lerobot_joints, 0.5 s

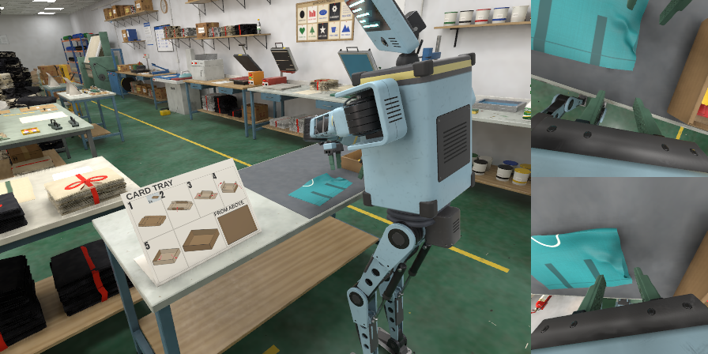R joints 73 32 -81 89 -94 87 46, 409 -140 869, -30 13 -94, 11 -98 -18, 50. L joints 81 -16 -109 97 -126 90 -53, 251 -143 874, 31 1 -95, 12 -99 3, 50. Torso joints 506. Base. Camera -525 1073 1474, 71 -58 -40, -64 -76 -5
{"right_j1.pos": 72.6, "right_j2.pos": 32.3, "right_j3.pos": -81.2, "right_j4.pos": 88.9, "right_j5.pos": -94.2, "right_j6.pos": 86.8, "right_j7.pos": 46.3, "right_grip.pos": 46, "left_j1.pos": 80.8, "left_j2.pos": -16.0, "left_j3.pos": -108.5, "left_j4.pos": 97.5, "left_j5.pos": -125.9, "left_j6.pos": 89.8, "left_j7.pos": -53.1, "left_grip.pos": 46, "t1.pos": 505.7, "forward.pos": 0.0, "left.pos": 0.0, "turn_left.pos": 0.0}

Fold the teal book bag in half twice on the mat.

{"right_j1.pos": 77.9, "right_j2.pos": 20.8, "right_j3.pos": -84.6, "right_j4.pos": 72.2, "right_j5.pos": -94.0, "right_j6.pos": 96.7, "right_j7.pos": 44.3, "right_grip.pos": 46, "left_j1.pos": 80.8, "left_j2.pos": -16.0, "left_j3.pos": -108.5, "left_j4.pos": 97.5, "left_j5.pos": -125.9, "left_j6.pos": 89.8, "left_j7.pos": -53.1, "left_grip.pos": 46, "t1.pos": 505.7, "forward.pos": 0.0, "left.pos": 0.1, "turn_left.pos": 0.0}
